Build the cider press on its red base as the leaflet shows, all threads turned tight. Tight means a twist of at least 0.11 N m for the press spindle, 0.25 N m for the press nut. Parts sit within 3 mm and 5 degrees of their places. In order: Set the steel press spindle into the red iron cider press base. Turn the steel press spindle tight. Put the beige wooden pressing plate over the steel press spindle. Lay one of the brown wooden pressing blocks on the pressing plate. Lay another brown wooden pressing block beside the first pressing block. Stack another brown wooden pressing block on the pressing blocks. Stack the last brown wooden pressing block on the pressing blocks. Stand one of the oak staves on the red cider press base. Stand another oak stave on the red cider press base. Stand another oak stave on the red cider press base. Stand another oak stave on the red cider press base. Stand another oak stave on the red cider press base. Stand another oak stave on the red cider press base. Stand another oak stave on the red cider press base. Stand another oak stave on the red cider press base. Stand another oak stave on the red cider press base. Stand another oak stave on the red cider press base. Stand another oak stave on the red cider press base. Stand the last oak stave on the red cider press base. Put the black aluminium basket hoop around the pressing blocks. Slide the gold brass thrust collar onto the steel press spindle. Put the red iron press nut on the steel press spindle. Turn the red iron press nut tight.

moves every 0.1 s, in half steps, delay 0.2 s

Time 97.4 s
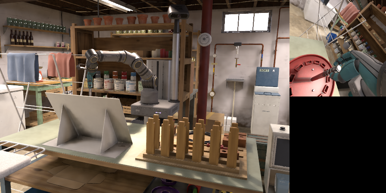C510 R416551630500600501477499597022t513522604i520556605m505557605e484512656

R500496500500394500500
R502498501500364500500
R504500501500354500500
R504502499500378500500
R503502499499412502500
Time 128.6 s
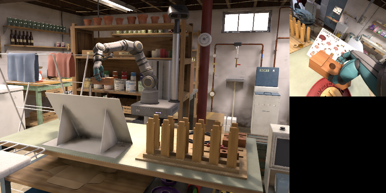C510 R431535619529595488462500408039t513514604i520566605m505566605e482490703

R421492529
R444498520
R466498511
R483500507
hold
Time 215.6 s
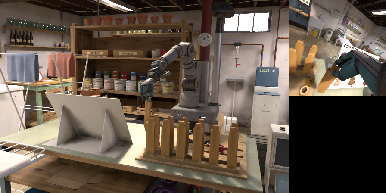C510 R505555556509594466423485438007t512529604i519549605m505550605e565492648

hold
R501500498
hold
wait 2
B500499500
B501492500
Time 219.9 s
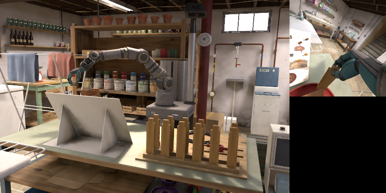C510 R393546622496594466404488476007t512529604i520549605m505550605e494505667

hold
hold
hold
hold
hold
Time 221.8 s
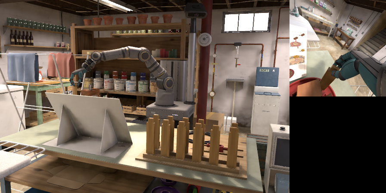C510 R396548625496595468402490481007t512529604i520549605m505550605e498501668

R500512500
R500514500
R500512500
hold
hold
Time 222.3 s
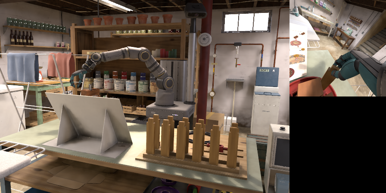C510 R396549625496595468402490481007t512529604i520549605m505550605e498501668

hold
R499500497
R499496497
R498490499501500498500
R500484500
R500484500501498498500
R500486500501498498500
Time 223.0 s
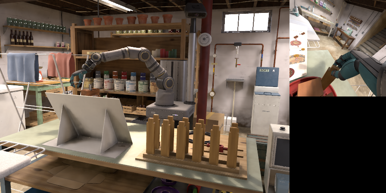C510 R396549625497595468402490481007t512529604i520549605m505549605e498501668

hold
hold
hold
hold
hold
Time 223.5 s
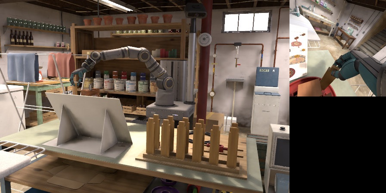C510 R396547625498595468402491480007t512529604i520549605m505549605e498501668

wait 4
R498502499500502500500
R498502499501502498500
R498504499
R500506500
R500508500
R500510500
R500512500t503513495i498494498m500495498
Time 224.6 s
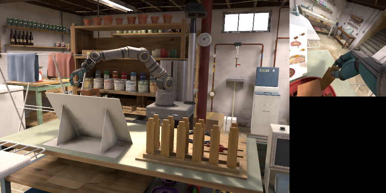C510 R396548625499595468402492481007t512529604i520549605m505549605e497502667

R500514500
hold
hold
R501506498
hold
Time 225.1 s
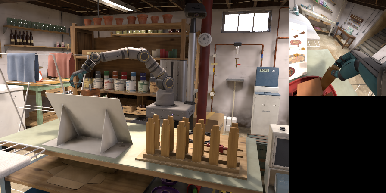C510 R396550625498595468402492481007t513530604i519549605m505549605e497502668

hold
R501500498t501516494i499491497m500493498
R501496498t501517493m500493497
R501490498500498500500
R501486498499494502500
R500484500499492502500
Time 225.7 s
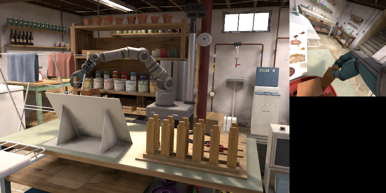C510 R396549625499595468402492481007t512530604i520549605m505550605e497502667

R500488500499492502500
R500492500
R500496500500496500500
R500498500
hold
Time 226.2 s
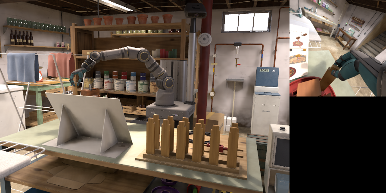C510 R396547625499595468403491477007t512530604i520549605m505550605e497502669

hold
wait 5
R502500501499506504500
R502502501498510506500
R504504501498510506500
R501506503
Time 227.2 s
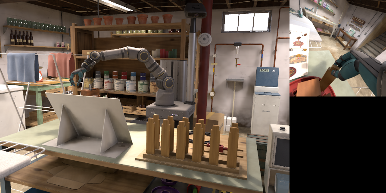C510 R396547625497595467403490478007t512530604i520549605m505550605e498501669

R500506500
R500508500
R500512500
R500514500
R500512500
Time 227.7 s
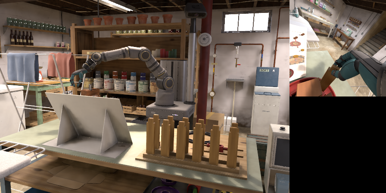C510 R396549626495594467403488481007t512530604i520549605m505550605e499500668

hold
hold
hold
hold
R500510500
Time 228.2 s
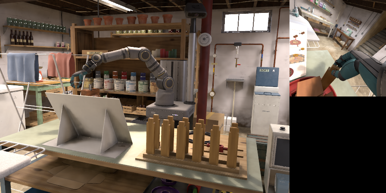C510 R396551626495594467403488481007t512530604i520549605m505550605e499501668

R500520500t502513495i499493497m500494497
R500524500t500504499i499498499m500498499
R500520500t500499500i500501500m500501500
R500514500t500499500i500502500m500501500
Rt500499500i500502500m500502500
R500504500t500498500i500502500m500502500
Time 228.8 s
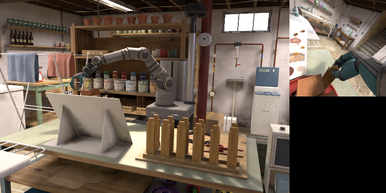C510 R396554626495594467403488481010t512528604i520550605m506551605e498501668

Rt500497500i500503500m500503500
hold
Ri500502500
Rt501499500
Rt501499500
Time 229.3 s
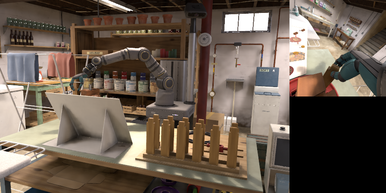C510 R396555626495594467403488481016t512525604i520554605m506554605e498501669

hold
R501496498
R501476498
R503458497t500497501i500502500m500502500
R516450486
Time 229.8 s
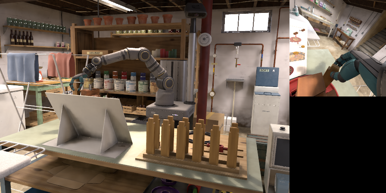C510 R396554626495594467403488481018t513524604i520554605m506555605e498501668

R536454471i500502500
R568464446499496502500t500499500
R598476423501494503500
R622488404502486505500
R637500392504480506500
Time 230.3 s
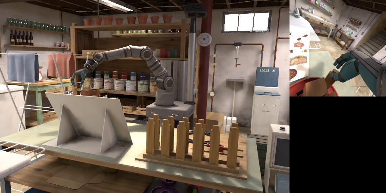C510 R404546619495594467403487480022t513522605i520557605m506556605e505496667

R645510387504474508500
R649516384505470510500
R649520384505468510500
R649522384507466511500
R649522384506462513500
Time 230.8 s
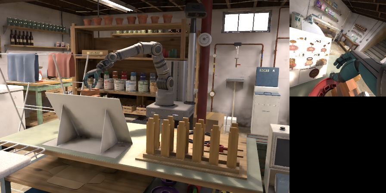C510 R431548598494595469408482464022t513522605i520557605m506557605e520490667

R649522384506460513500
R649522384506458513500
R649524384506458513500
R649522384505458515500
R649522384505460515500
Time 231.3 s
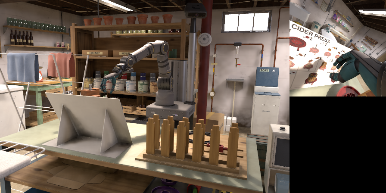C510 R457551578494595471420477444022t513522605i520557605m506557605e528489664

R649520384505460515500
R649520384506460513500
R649520384506462513500
R649520384504464512500
R649520384504466512500
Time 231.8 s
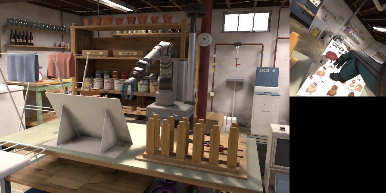C510 R488556553492596473443473422022t513522605i520557605m506557605e536493655

R646520385503470510500
R641520392504474508500
R632518399502480507500
R615516412501486504500
R595512426
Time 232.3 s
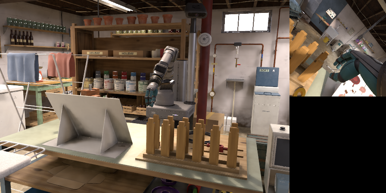C510 R516560531490596475461473412023t513522605i520557605m506557605e544503642

R569510444
R550506461
R529504479500498500500
hold
hold
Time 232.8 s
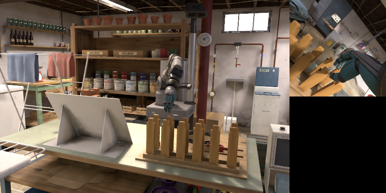C510 R530562520490596475464473411023t513522605i520557605m506557605e548514634

R498498499
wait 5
R497498501
hold
hold
R493516502498502499500
R491532501498504499500t500503500i500498500m500497500
R493544502t500506500i500496500m500495500
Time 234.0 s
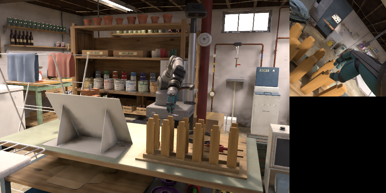C510 R531562520490596475465473410023t513522605i520557605m506557605e548514634

R496544501i500496500m500495500
R497532501500502500500t500505500i500495500m500494500
R498518499t500505500i500495500m500494500
Rt500503500i500495500m500496500
Rt500499500i500495500m499500499
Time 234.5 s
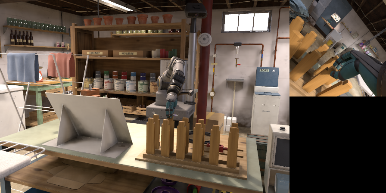C510 R530569520490596474463472411010t513528605i520551605m506550606e549516633

Rt500505498i499498499m499497498
Rt501511496i499497498m499494497
Rt502516495i499496498m500492497
Ri499494498
R497494501
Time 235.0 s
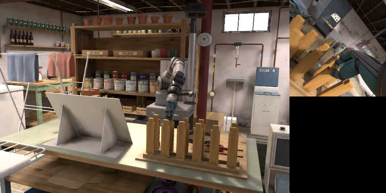C510 R530570520489596474463472411008t513529604i520550605m506549606e549517633

R499478502
R497458508
R499450527
R494450551
R478456585500502500500
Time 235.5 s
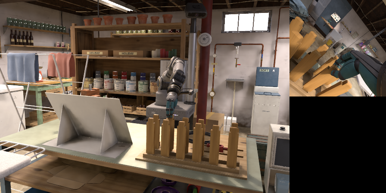C510 R530566521489596474463472412008t513529604i520550605m506549606e549514634

R453456613500504500500
R417460623503508499500
R387462623503510497500
R365466613505512498500
R351468606505512498500
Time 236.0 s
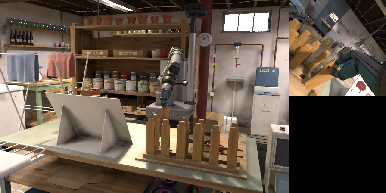C510 R520557540489596474460472413008t513529604i520549605m506549606e548498649

R345470599505512498500
R343470594505514498500
R341472591503516497500
R340472589503516499500
R339472586503516499500
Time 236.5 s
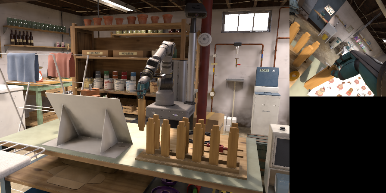C510 R488551560489597478451475416008t513529604i520549605m506549606e536490662

R337472586504516499500
R337474586505516498500
R337472586505516498500
R339474586503516497500
R339474586503516499500
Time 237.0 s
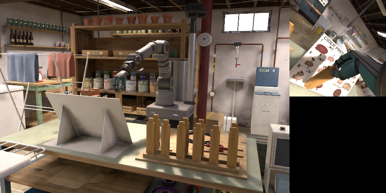C510 R461547575488598482443478421008t513529604i520549605m506549606e526489666

R341476587503516499500
R340478589503514499500e436526488
R340484589503514499500
R342490590503512499500
R350500586502510501500
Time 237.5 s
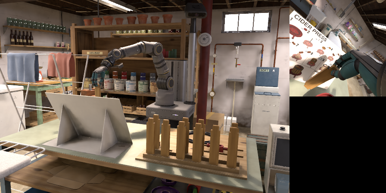C510 R427542594488598485435481427008t513529604i520549605m506549606e514493665

R361510579502508501500
R379518569
R399522557t500514495
R425520543
R446516532
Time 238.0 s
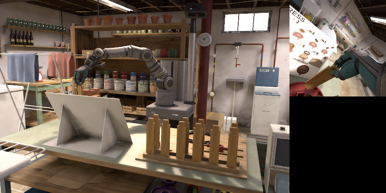C510 R402544607487598487432482429008t513529604i520549605m506549606e497503664

R468510518
hold
hold
hold
hold
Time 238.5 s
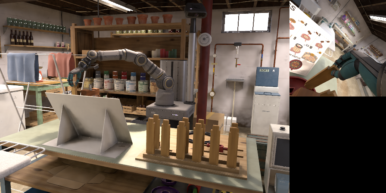C510 R397546611487598487432481429008t513529604i520549605m506549606e492508665

hold
hold
R503500499
R503500497
hold
hold
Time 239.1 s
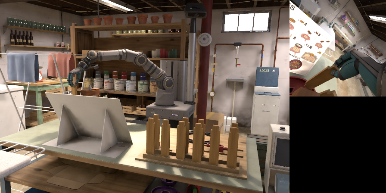C510 R397546610487598487432481430008t513529604i520549605m506549606e492508665

hold
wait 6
R507500509498500499500
R515502518497500501500
R525502526
R528502529499498504500
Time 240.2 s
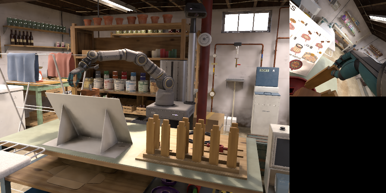C510 R398547612487598486432480430008t513529604i520549605m506549606e493507666

R523502525
R517502519499498502500
R510504512
R504504506
R502506501
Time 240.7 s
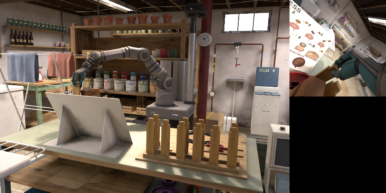C510 R402547616485598485433479429008t513529604i520549605m506549606e498501669

R500508500
R500512500
R500514500
hold
R501506498
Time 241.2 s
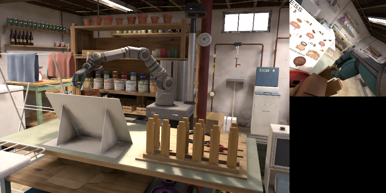C510 R402549616485598485433479429008t513529604i520549605m506549606e498501670

hold
hold
hold
R500506500
R500512500t501510497i499495498m499495498
R500516500t500503499i500498499m500498499
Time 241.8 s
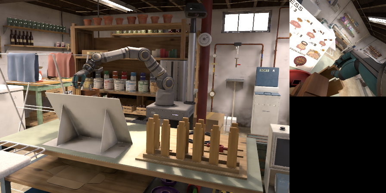C510 R402550616485598485433479429008t513529604i520549605m506549606e497501670

R500516500t500499500i500501500m500501500
R500512500t500499500i500502500
Rt500499500i500502500m500502500
Rt500498500i500503500m500503500
Rt500496500i500504500m500506500
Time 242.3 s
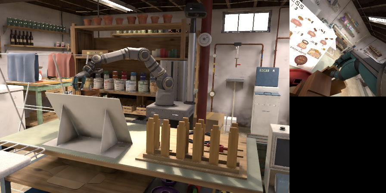C510 R402553616485598485433479429012t513526605i520551605m506551606e497501670

Rt500497500m500504500
hold
Rm499500500
hold
hold
R500480500t500498500
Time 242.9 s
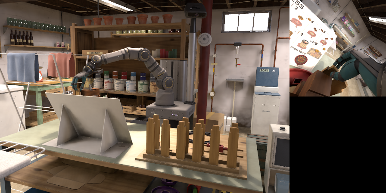C510 R402553616485598485433479429018t513524605i520555605m505555606e497501670

R503460499t500496500i500502500m500502499
R511450493t500497500
R523456483t500499500
R550472463
R577488445
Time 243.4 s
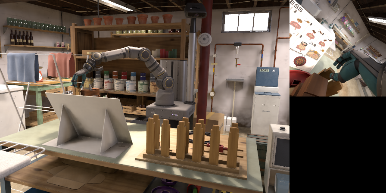C510 R404546615485598485433479429023t512521605i520557605m505557605e499500670

R608500424499496497500
R631508409498494495500
R642514401496492492500
R648516396496490492500
R648518396495488490500
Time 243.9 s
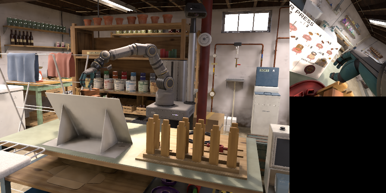C510 R425547599488598483434479428023t512522605i520557605m505557605e511493668

R649518394495486490500
R649520394496484488500
R647520394496484488500
R646518396494484487500
R646518396494484487500
